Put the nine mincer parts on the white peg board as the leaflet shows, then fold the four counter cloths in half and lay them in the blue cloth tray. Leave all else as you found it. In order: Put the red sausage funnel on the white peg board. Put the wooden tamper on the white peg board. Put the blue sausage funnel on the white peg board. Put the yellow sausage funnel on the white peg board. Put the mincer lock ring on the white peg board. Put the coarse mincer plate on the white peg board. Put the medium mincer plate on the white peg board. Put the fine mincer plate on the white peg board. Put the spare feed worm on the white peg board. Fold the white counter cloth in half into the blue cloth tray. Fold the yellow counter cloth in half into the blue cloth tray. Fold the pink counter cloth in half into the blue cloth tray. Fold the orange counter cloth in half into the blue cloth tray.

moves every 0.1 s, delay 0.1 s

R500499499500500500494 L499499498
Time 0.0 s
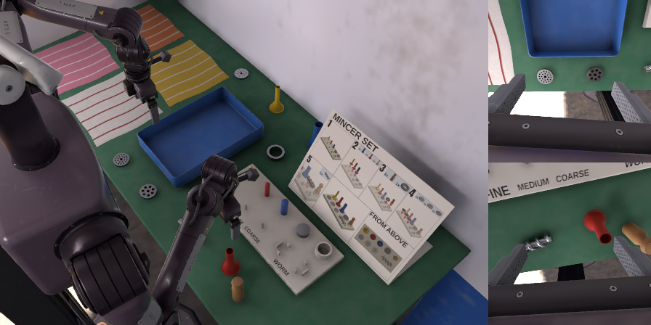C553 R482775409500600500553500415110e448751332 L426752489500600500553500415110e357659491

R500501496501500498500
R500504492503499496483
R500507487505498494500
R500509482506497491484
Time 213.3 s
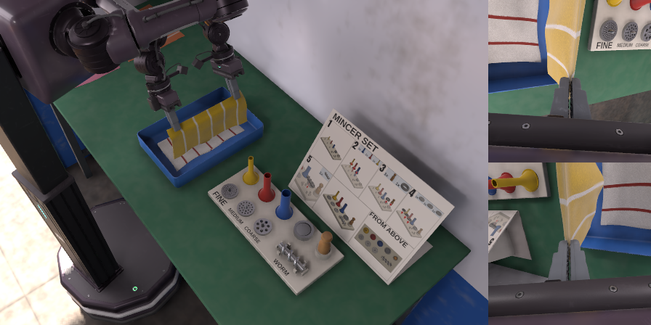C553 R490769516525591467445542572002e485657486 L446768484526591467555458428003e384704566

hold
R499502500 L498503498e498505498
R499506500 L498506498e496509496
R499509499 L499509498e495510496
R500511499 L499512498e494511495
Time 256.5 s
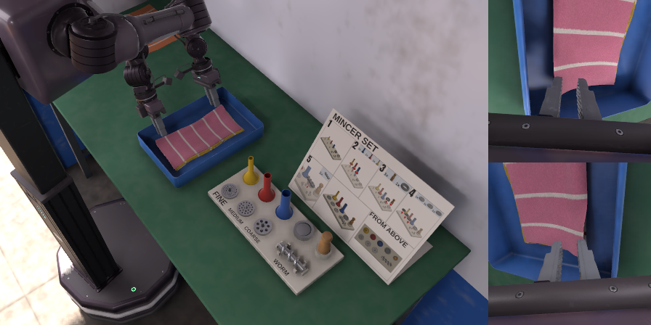C553 R471801541526591466445542572018e461688511 L428801508526591466555458428018e358714580

R494482505 L495483505
R495484504 L495485505
R496486503 L495487504
R497489503 L496489503
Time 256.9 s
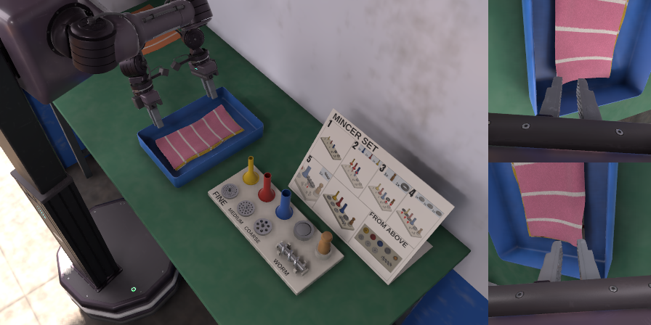C553 R469794543526591466445542572018e462684512 L426794511526591466555458428018e355711584

R497492501 L498492502
R498495500 L499496501
hold
hold
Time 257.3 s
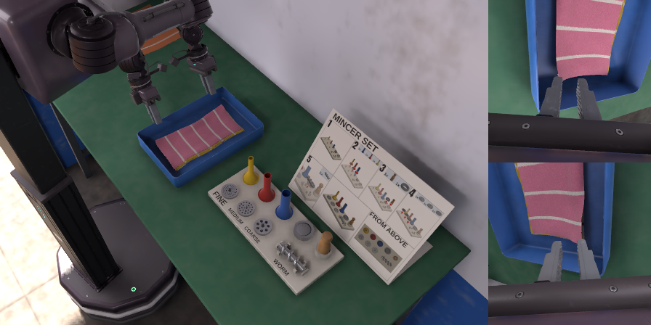C553 R468791544526591466445543572018e463682512 L425791512526591466555458428018e354710585

R499498501502502501500 L497498505501502501500
R499496504503505502505 L494496511502505502505
R499494507504507502500 L492493517504507502500e503486509
R498492508505509503509 L489492522505509503509e504482510
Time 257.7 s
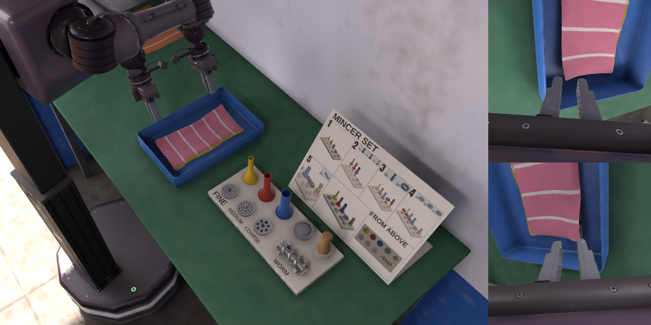C553 R468790546522592468448539576018e464681511 L424790515522592467552460424018e354709586

R498492509506511503500 L488493527506511504500
R499492510506512503500 L488493531506512504500
R500494510506513503500 L489495533506513503500
R501497510505514502504 L491497534505514502504
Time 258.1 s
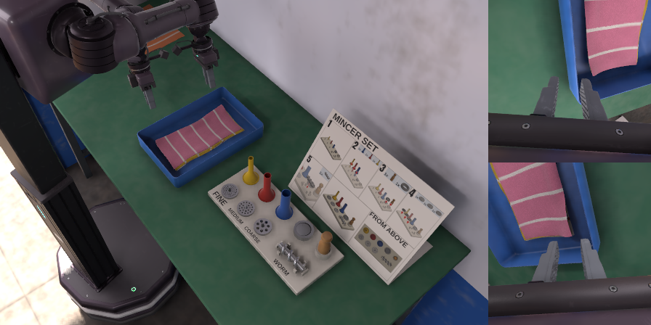C553 R468787551513595473460530587027e467680509 L419787528513595472540470413027e355701591

R501499510505514502500 L493499535505514502500
R500499509505514502500 L494499536505514501500
R500499508504514501500 L495500535505514501500e500484507
R500500508504514500503 L495500535505514501503e502484506
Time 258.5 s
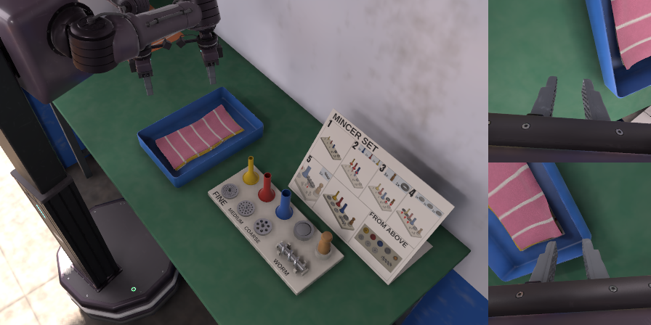C553 R468786555505597478480522595031e468681507 L416787544505597478520477405031e353695595

R500500509505514500500 L497500535504514501500
R499499509505514500500 L498500535504514500500
R498500508504514500500 L498500535505514500500
R497500508504514500503 L498500535505514500503
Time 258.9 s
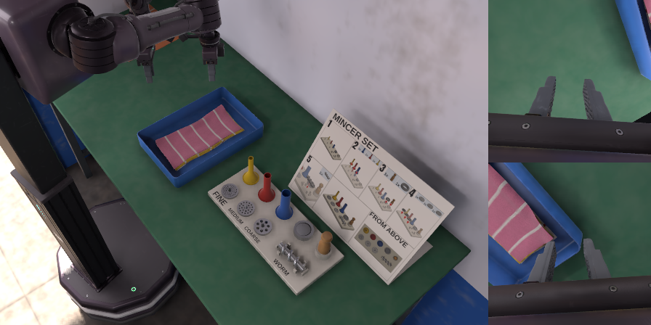C553 R468787560500599484501516599034e469682506 L414787560500599484499484401034e352688598

R496500508504514500500 L500500535504514500500
R496500508505514499500 L500501535504514499500
R495502507504515499500 L501502535505515499500
R493502507504515499504 L502502535504515499504e507490500
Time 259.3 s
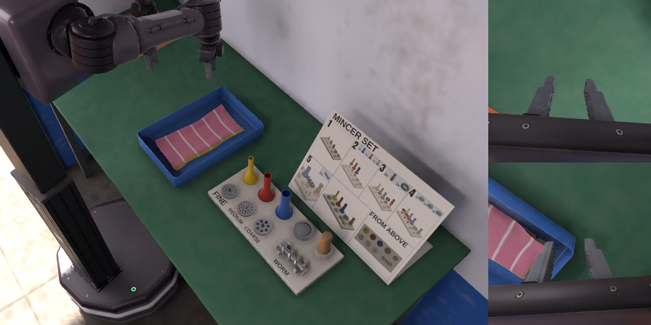C553 R467787564498600491523509597037e470684504 L414788577498599490477490403037e352684599

R492503507504515499500 L503503534503515499500
R492504506503516499500 L504504534503516499500
R490506505502516499500 L504506532503516499500
R490507504502516499504 L505507531502516498504
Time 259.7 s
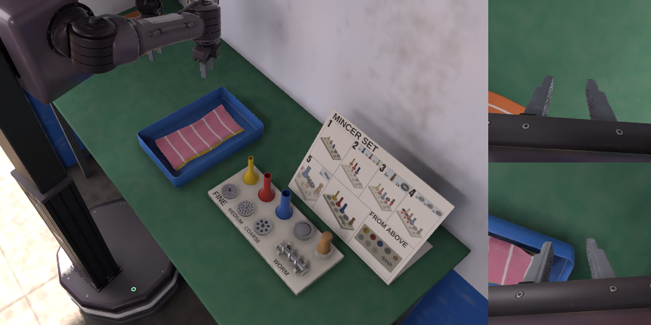C553 R464789568498600496546504589041e470687503 L416789592497600495454495411041e354681599

R489507504501516499500e491507506 L506507530502517498500
R487508504501516499500e490506508 L507507529502517499500
R487508505502516499500 L507507529502516499500
R487508505501516499504 L507508527501516499504
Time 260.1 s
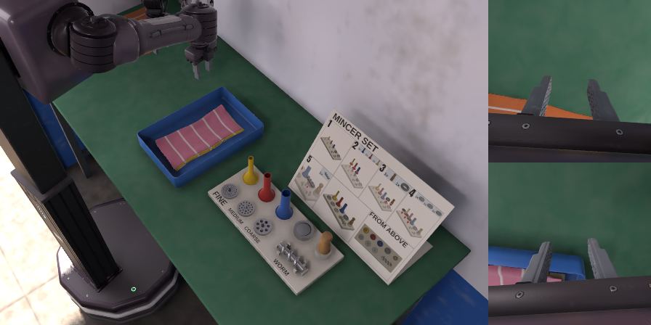C553 R459793570499600499567502574045e467690505 L419793606498600498433497426045e359680597

R487507505501515499500 L508507523501514499500
R488506505501513499500 L507506520501512499500
R490505503501510499500 L505505515501510499500
R493503502500507500500 L503503510501507499500
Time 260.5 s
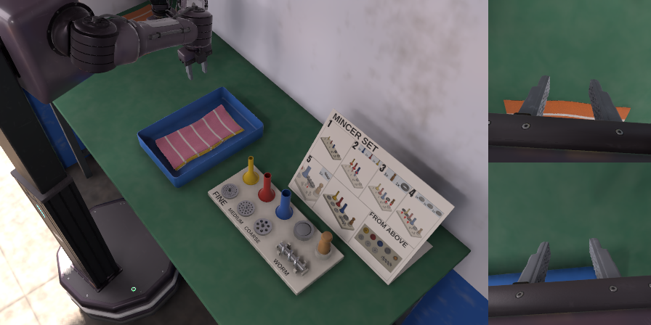C553 R453797573500600500581500558049e463694507 L422797617499600499419499442049e365683594

R496501500500503500500 L501500504501504499500
R498499499
hold
hold
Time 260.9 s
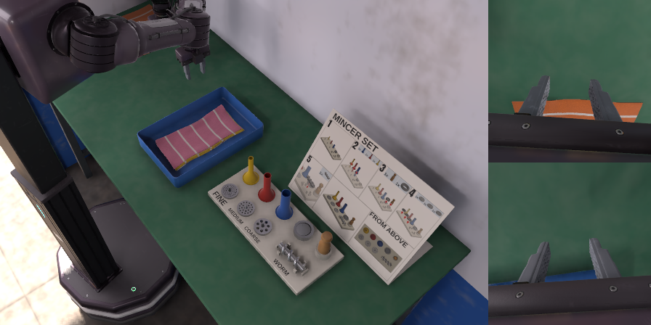C553 R452797574500600500584500554049e462695507 L423798619500600500416500446049e367684592

hold
hold
R500499498 L499499498
hold
R500499498 L499498497
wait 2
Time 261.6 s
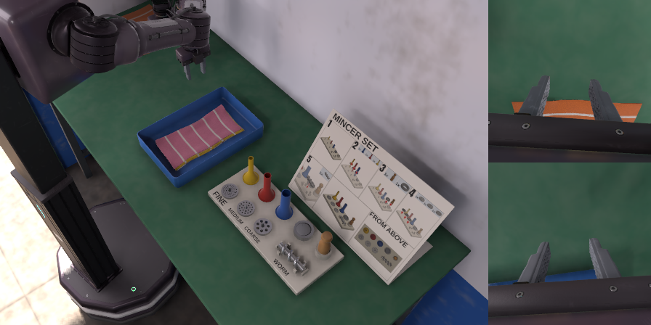C553 R452797574500600500584500555049e462695507 L423797619500600500416500446049e367684593

L499499499
B501502500
B503510502
B506521504
B509532505
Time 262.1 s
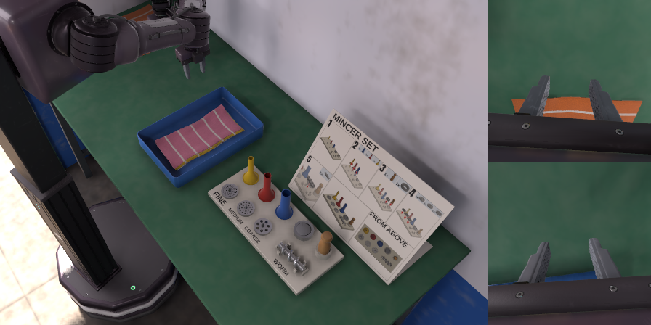C553 R451797576500600501584500555049e461695509 L422797621500600500416500445049e365684594

B511541507
B513548508
B514552509
B515555509
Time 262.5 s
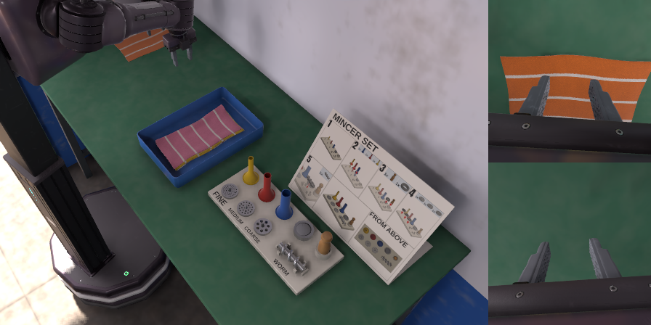C553 R437797595500600500582500557049e450695526 L407798639500600500417500444049e353684609

B515555510
B515553509
B513549509
B512543508
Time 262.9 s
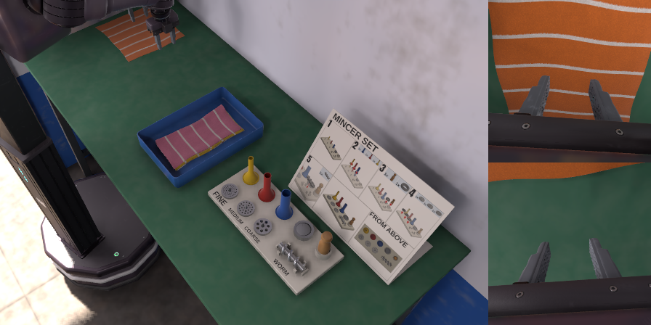C553 R420797618500600500581500559049e435695549 L388797661500600500419500441049e335684630

B510535506
B507525504
B504515502
hold
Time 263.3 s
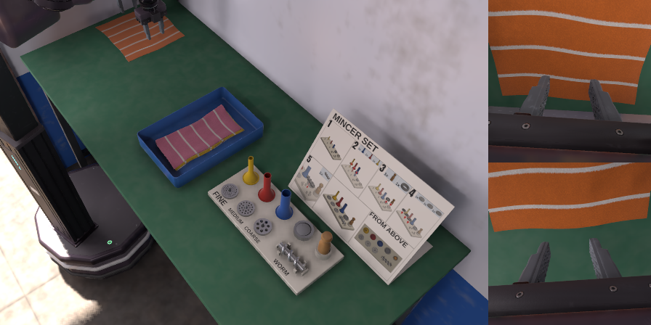C553 R409797631500600500580500560049e424695564 L376798674501600500420500440049e323683643

hold
hold
hold
hold
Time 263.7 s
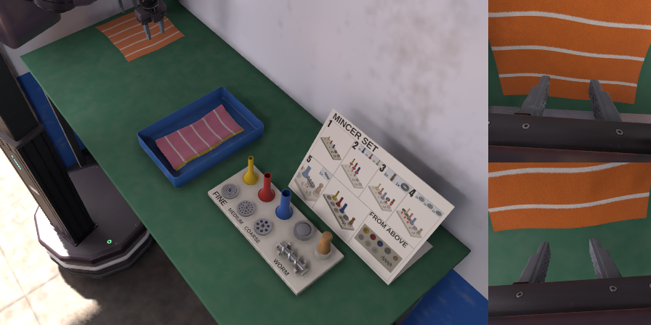C553 R409797631500600500580500560049e423695565 L377797673500600500420500440049e322683644

hold
hold
hold
hold
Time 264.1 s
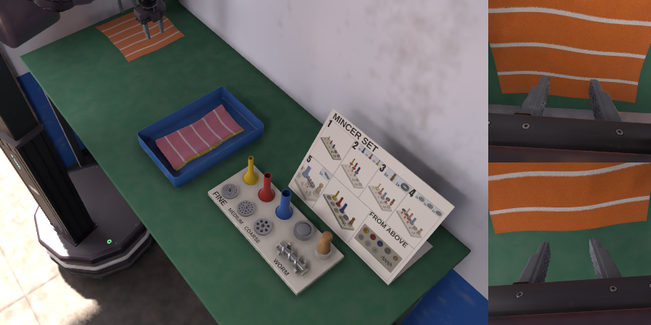C553 R408797631500600500580500560049e423695566 L376798674500600500420500440049e322684644

hold
hold
R499499499e495509499
Re494516495
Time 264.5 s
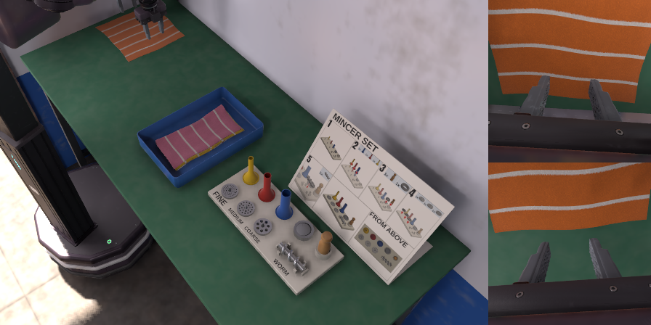C553 R409797631500600500580500561049e423695566 L376797674500600500420500440049e322684644

Re494518494
Re493517495
Re492515495
Re491514496
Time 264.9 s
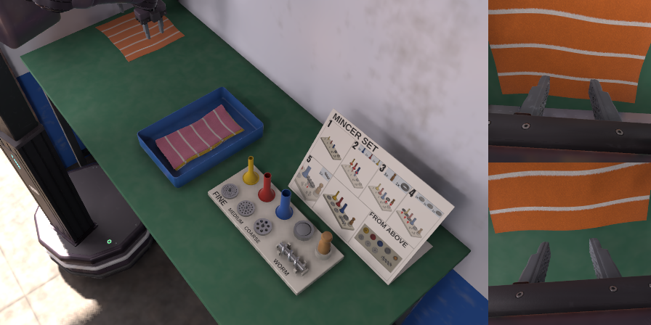C553 R409797631500600500580500560049e422703562 L376797674500600500420500440049e322684644

Re490514496
Re490514496
Re490514496
Re489513496
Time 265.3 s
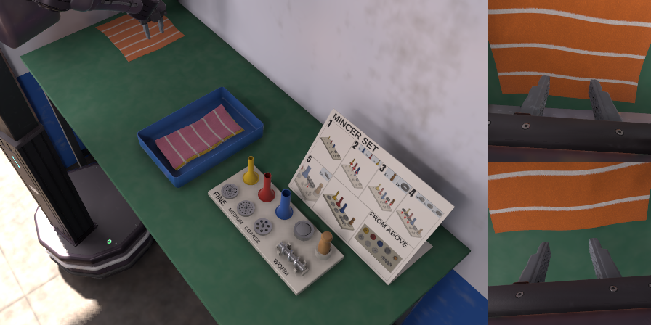C553 R409797631500600500580500560049e419710559 L376797674500600500420500440049e322684644

Re488512496
Re488512496
R499500499e489510498 L499500499
R498502500 L498502500
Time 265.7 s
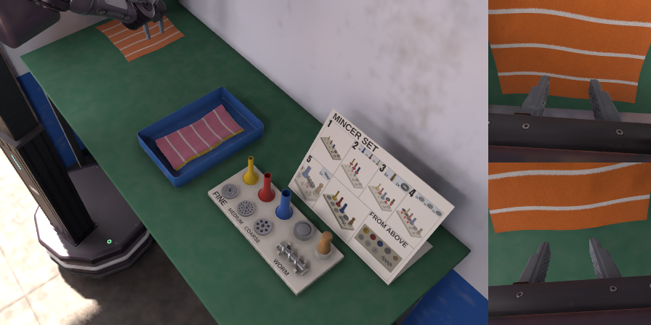C553 R409797631500600500580500560049e414716556 L376797674500600500420500440049e322684644

R497506502 L496505502
R496508504 L495508504
R494510505 L494510506
R493512506 L493513507
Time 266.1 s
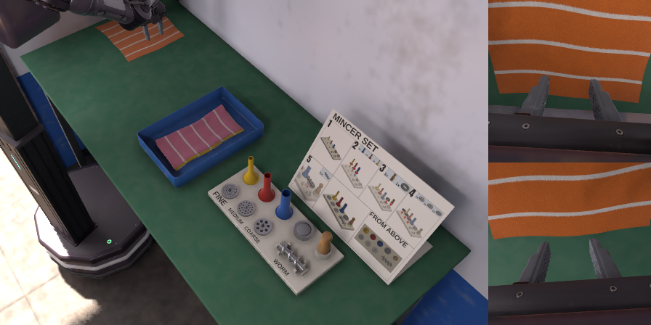C553 R407801633500600500580500560049e411717557 L375801676500600500420500440049e323686643

R494514506 L493514507
R495515505 L493515504
R496516503501501500500 L495515502
R498514501 L497515501e516525478
